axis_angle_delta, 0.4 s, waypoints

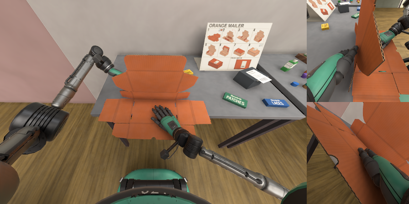R 391 -48 727, 34 16 -93, 81 45 37, 32, tips 55 104 74, 27 146 93, 4 156 99, -18 147 94, -40 122 85. L 519 153 850, -56 -5 -83, -29 95 13, 26, tips 56 -104 74, 26 -137 104, 4 -153 102, -17 -145 98, -40 -122 85. Base. Head 0 43. Camera 148 0 1255, 61 0 -79, 0 -100 0

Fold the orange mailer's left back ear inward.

right position: 0.0 -0.3 -1.5; rotation: -0.38 0.92 -0.13 3.4; gripper: 1.7; thumb: 0.1 -0.1 0.1; index: 0.0 -0.5 0.6; middle: -0.2 -1.2 1.3; ring: 0.1 -0.6 0.6; little: 0.0 0.0 0.1
left position: 3.7 7.0 -0.2; rotation: -0.53 0.11 0.84 4.6; gripper: 2.9; thumb: 0.0 0.0 0.0; index: 0.1 -0.6 -0.7; middle: 0.1 0.0 0.0; ring: 0.0 -0.1 -0.1; little: 0.0 0.0 0.0
